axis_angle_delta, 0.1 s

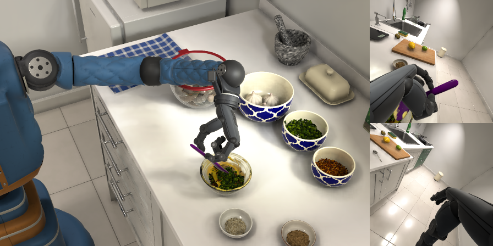R 432 16 268, 0 0 -100, 100 0 0, 96, tips 17 -13 122, 29 106 124, 6 107 125, -18 107 121. L 538 533 181, 11 -82 -56, -94 -27 22, 3, tips 17 -32 108, 25 -57 109, 6 -45 64, -14 -43 56. Camera 1191 163 1003, -65 32 -69, 44 90 0

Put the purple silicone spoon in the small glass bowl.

right rotation: 0.49 -0.86 -0.13 0.1
left position: 0.0 -0.2 -0.5; rotation: 0.99 0.14 -0.01 2.2; gripper: 0.0; thumb: 0.3 -1.0 -0.4; index: -0.1 0.8 -0.5; middle: 0.0 0.0 0.0; ring: 0.0 0.0 0.0
